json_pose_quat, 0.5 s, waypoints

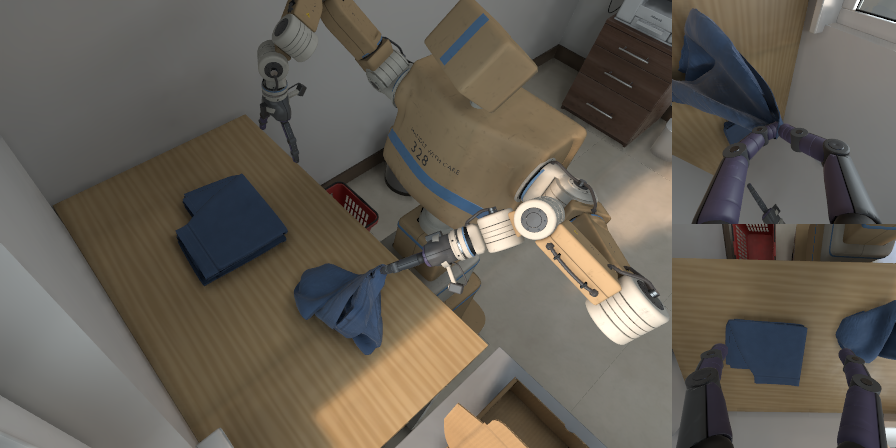R 360 -317 310, 0 0 -100, 0 100 0, 126, tips 0 -74 146, 0 74 147. L 421 148 347, 65 -49 -58, 72 17 67, 0, tips 0 2 141, 0 -8 147. Base. Camera 833 445 1157, -40 -44 -80, -78 63 4
{"right": {"position": [0.360, -0.317, 0.310], "rotation": [0.001, 0.000, -1.000, 0.000], "gripper": 0.126, "thumb": [0.000, -0.074, 0.146], "index": [0.000, 0.074, 0.147]}, "left": {"position": [0.421, 0.148, 0.347], "rotation": [0.453, 0.639, 0.618, 0.071], "gripper": 0.000, "thumb": [0.000, 0.002, 0.141], "index": [0.000, -0.008, 0.147]}, "base": [0.000, 0.000, 0.000]}

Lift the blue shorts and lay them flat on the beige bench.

{"right": {"rotation": [0.001, 0.000, -1.000, -0.001]}, "left": {"position": [0.421, 0.147, 0.356], "rotation": [0.453, 0.639, 0.618, 0.072], "thumb": [0.000, -0.020, 0.127], "index": [0.000, 0.037, 0.110]}}
